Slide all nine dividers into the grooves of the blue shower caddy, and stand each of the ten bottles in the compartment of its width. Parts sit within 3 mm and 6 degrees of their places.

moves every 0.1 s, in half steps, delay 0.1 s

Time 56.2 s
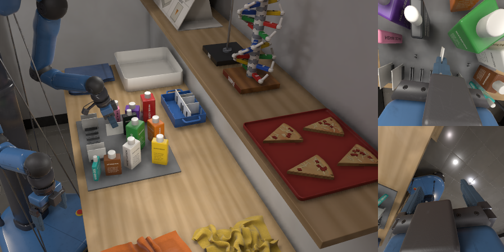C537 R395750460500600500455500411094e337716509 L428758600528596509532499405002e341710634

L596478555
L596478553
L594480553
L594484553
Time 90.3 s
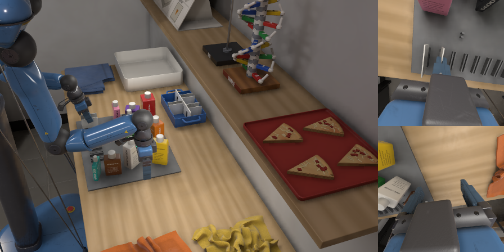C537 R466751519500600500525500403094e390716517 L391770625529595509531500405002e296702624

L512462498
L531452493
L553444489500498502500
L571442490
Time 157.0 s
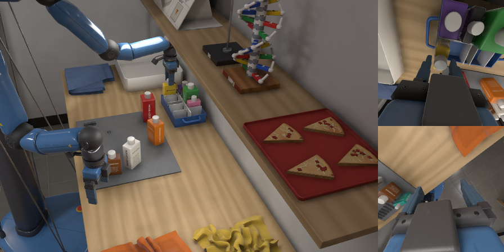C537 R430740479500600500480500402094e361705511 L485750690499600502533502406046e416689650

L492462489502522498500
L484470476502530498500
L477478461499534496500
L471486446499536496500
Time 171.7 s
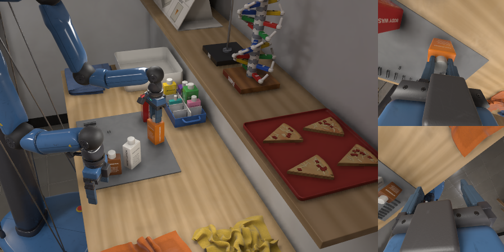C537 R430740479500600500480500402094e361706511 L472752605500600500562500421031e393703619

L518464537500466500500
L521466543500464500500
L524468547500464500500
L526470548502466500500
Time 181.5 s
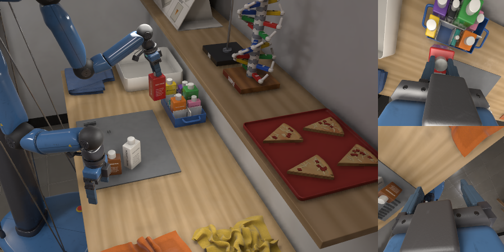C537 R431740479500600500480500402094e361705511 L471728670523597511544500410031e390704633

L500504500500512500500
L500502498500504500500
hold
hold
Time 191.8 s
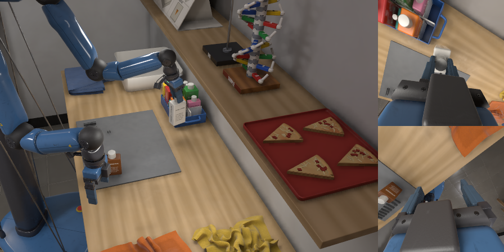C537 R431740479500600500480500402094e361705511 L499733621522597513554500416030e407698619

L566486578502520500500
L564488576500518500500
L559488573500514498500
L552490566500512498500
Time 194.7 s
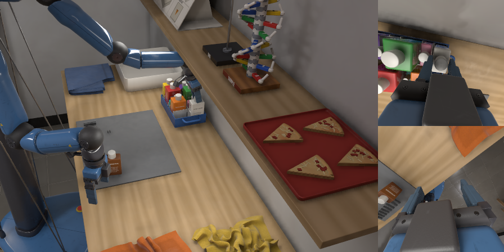C537 R430740479500600500480500402094e361705511 L521752650525597508533499406046e428683633

hold
hold
hold
hold
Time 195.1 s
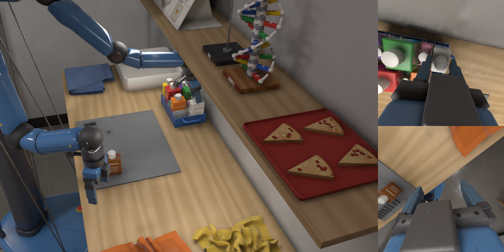C537 R430740479500600500480500402094e361705511 L521752650525597508533499406046e428683633

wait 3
L500486500
L500472498
L495468495500504500500
L488474490500510502500
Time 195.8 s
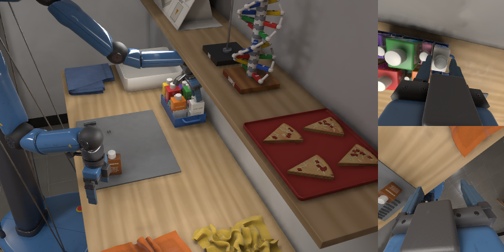C537 R430740479500600500480500402094e361705511 L521749650525597508533499406046e428684633

L473482472500518500500
L456490453500526500500
L441496439500532500500
L434496432500536500500
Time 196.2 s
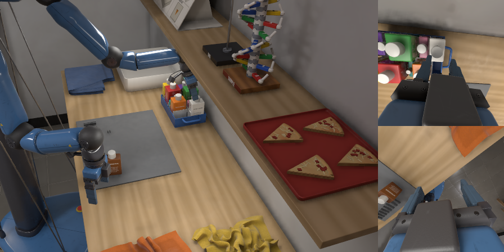C537 R431740479500600500480500402094e361705511 L515745644525597505521500402046e421689630

L429498429500536500500
L429500429500536500500
L431502426500536500500
L429502425500536502500
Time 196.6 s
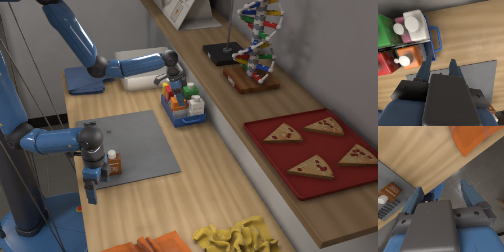C537 R430740479500600500480500402094e361705511 L500744629526596498493500400046e406699625

L429500425500536502500
L429502425498536500500
L427502425498534500500
L429502425500534500500
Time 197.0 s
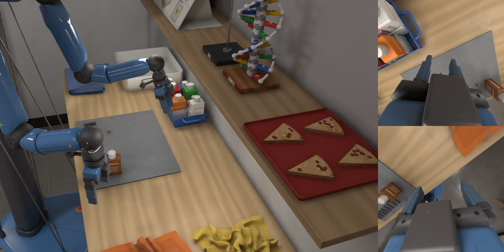C537 R430740479500600500480500402094e361705511 L484745612525597491466500406046e391704622

L429504425500536500500
L430506425498536502500
L432506422498536502500
L434506420500536500500
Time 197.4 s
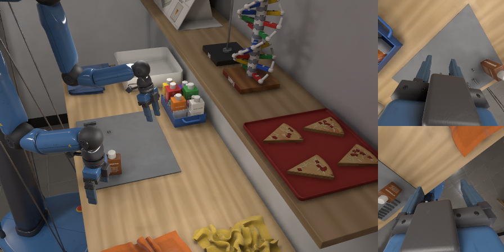C537 R430740479500600500480500402094e361705511 L468745595521597485442500418046e380706620

L436508420500536500500
L435508418498534500500
L435506418498534500500
L436506420500536500500
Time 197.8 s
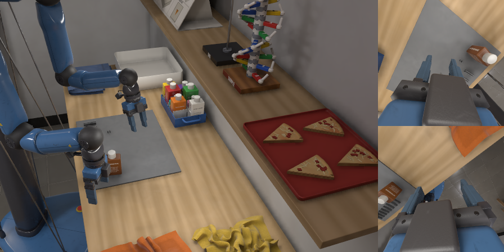C537 R430740479500600500480500402094e361705511 L454747577517597480422501437046e372707621

L434506420500536500500
L434506422498536502500
L439506429498534502500
L447508436498532500500
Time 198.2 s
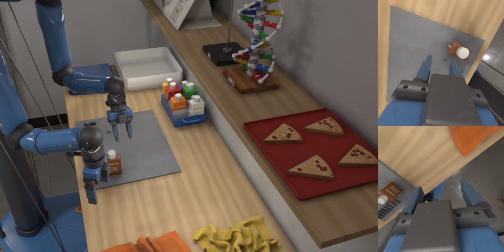C537 R430740479500600500480500402094e361705511 L439748560511597477408501460046e370707621

L459510452498526500500
L474510468500520500500
L487512484500512500500
L495512495
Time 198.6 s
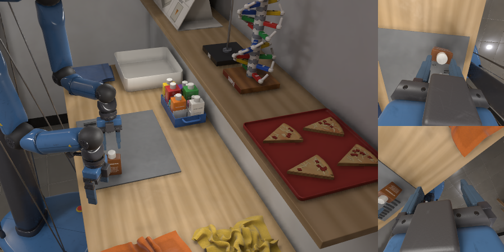C537 R430740479500600500480500402094e361705511 L430751549506597475402501480046e371707620

L500506500
hold
hold
hold
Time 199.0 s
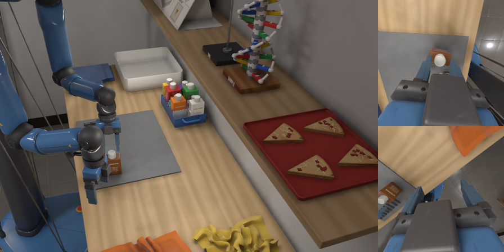C537 R430740479500600500480500402094e361705511 L429752548505597475402500481046e371707620

hold
L502514500
L502528502500502502500
L502532502
L502528500500502500460
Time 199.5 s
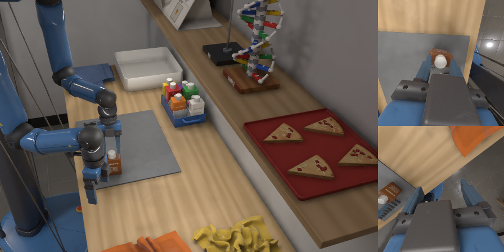C537 R430740479500600500480500402094e361705511 L430756548504597475402500482046e371707620

L500518500500502498460
L498506500500500500460
hold
L500500500500500500469
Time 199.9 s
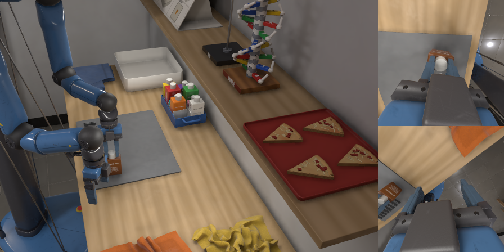C537 R430740479500600500480500402094e361705511 L430760548504597475402500483031e371707620

hold
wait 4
L502492502
L505482507
L518478523498498500500
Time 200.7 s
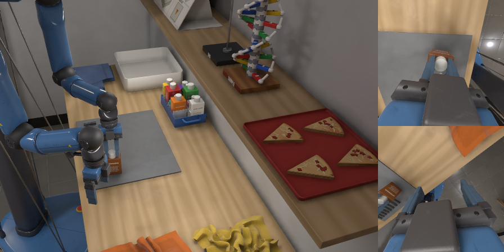C537 R430740479500600500480500402094e361705511 L430759549504597475401500483031e371707620

L534476545
L549474565500496500500
L562476577
L566478580502496498500
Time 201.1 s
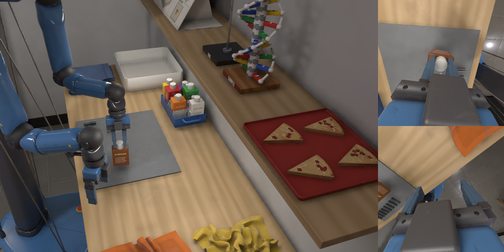C537 R430740479500600500480500402094e361705511 L439753560504597474402499481031e371707621

L567478582502496498500
L567478582500496500500
L567480582500494500500
L567484584
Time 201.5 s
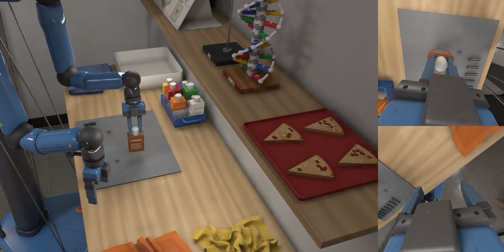C537 R430740479500600500480500402094e361705511 L453749578505596474403499478031e375707620

L567484584502496500500
L569484584502496500500
L569486582502496498500
L567486582500496500500
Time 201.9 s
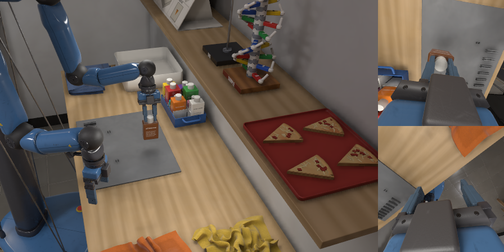C537 R430740479500600500480500402094e361705511 L468746596506597475403500475031e385705620

L567484584500496500500
L565480584502496500500
L563480585502494500500
L565480582
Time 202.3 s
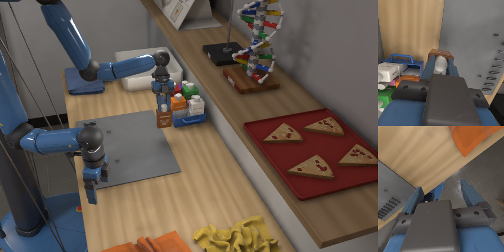C537 R430740479500600500480500402094e361705511 L483742615507597475404499472031e399702624

L565482582500496498500
L560484579500496498500
L553486572502496500500
L542488558502496500500
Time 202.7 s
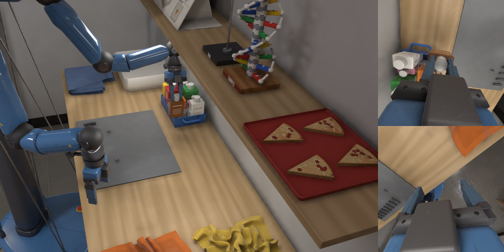C537 R431740479500600500480500402094e361705511 L496739633508596475405499469031e413695631

L531494541
L518500523
L506504509500498500500
L500504502
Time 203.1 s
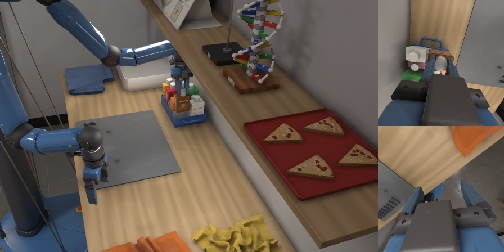C537 R431740479500600500480500402094e361705511 L503739641508597475405500467031e420689636

hold
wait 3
L497504505502500498500
L493512509
L495522507502500498500
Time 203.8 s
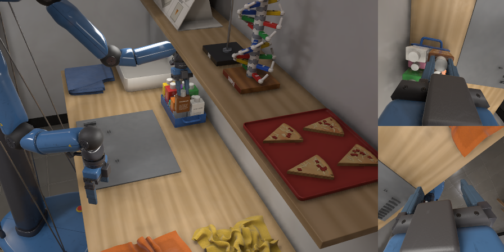C537 R431740479500600500480500402094e361705511 L502740641509597476406500467031e420689636

L499528504
L500530500
L500532500
L500540500
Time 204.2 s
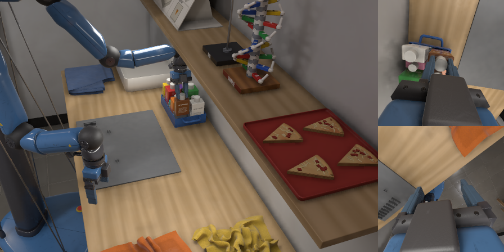C537 R430740479500600500480500402094e361705511 L502746642510597477406501467031e419690636

L498546500
L498544500
L500534500
L500522500
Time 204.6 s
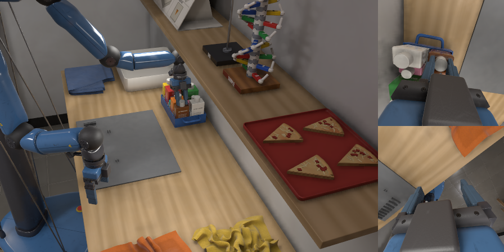C537 R430740479500600500480500402094e361705511 L502756642509597476406501467031e419690636

L500516500500500500515
hold
hold
hold
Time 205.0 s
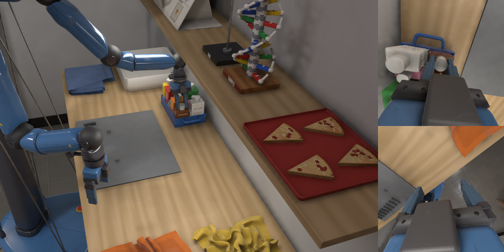C537 R430740479500600500480500402094e361705511 L502760642509597476406501467031e420689636

hold
hold
hold
hold
hold
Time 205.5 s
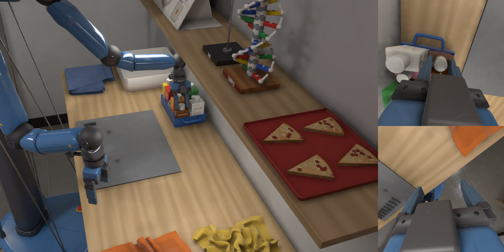C537 R430740479500600500480500402094e361705511 L502760642509597476406501467046e420689636

hold
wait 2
L500486500
L500468500
L498450500
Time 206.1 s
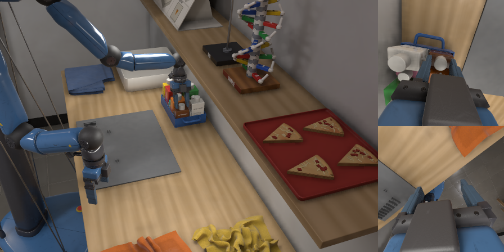C537 R430740479500600500480500402094e361705511 L502758642510597477406501467046e420689636

L498438500502500502500
L496434511507500503500
L492434526511500504540
L485432545515500508540
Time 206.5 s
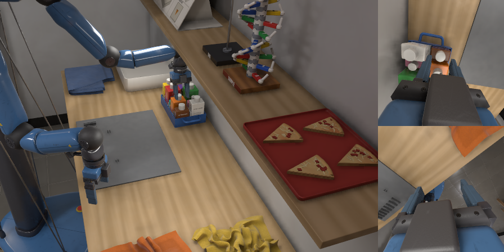C537 R430740479500600500480500402094e361705511 L501744644508598480406501467046e419690636

L482428560517500507540
L479438570515500508540
L477454571515500508540
L479468558513500506537
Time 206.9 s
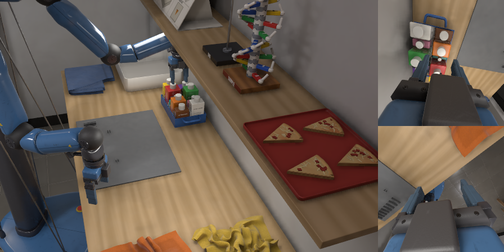C537 R430740479500600500480500402094e361705511 L497730658503600492406501467064e420689639

L483476543511500504500
L488484526509500503500
L494490513505500503500
hold
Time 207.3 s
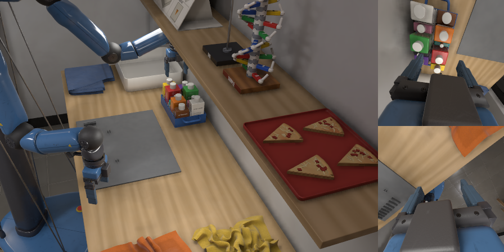C537 R430740479500600500480500402094e361705511 L494726666501600499406500467093e420688641

hold
hold
L498500500
hold
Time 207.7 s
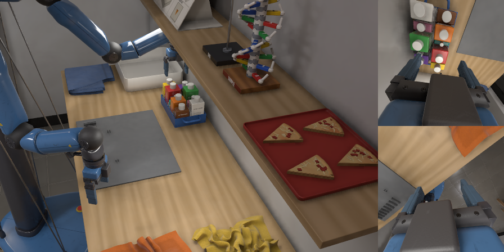C537 R430740479500600500480500402094e361705511 L494726666500600500406500467094e421688641

hold
hold
hold
hold
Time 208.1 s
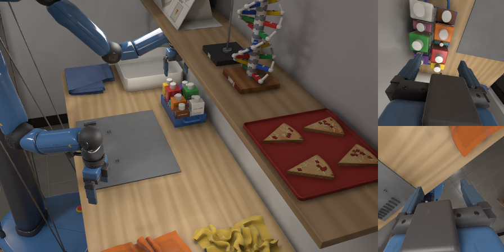C537 R430740479500600500480500402094e361705511 L494726666500600500406500467094e421688641

done
